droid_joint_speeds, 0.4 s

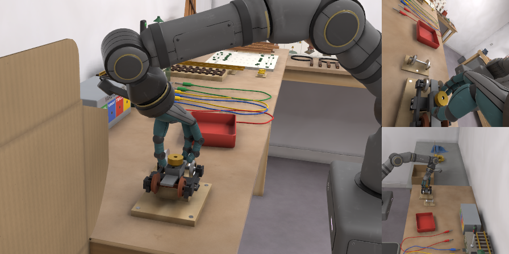R joints -36 47 -13 61 -6 106 153, 457 163 86, 0 0 -100, -62 -78 0, 37, tips 13 14 104, 18 64 105, 3 65 105. Torso joints 496. Base. Camera 274 865 404, 21 -92 -34, -97 -23 5

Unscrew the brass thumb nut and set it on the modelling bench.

[-0.01, -0.01, 0.00, 0.01, -0.01, -0.01, -0.01, 0.75, 0.002, 0.045, -0.009, -0.001, -0.030, -0.004, 0.000, -0.018, -0.002, 0.000, 0.000, 0.000, 0.000]
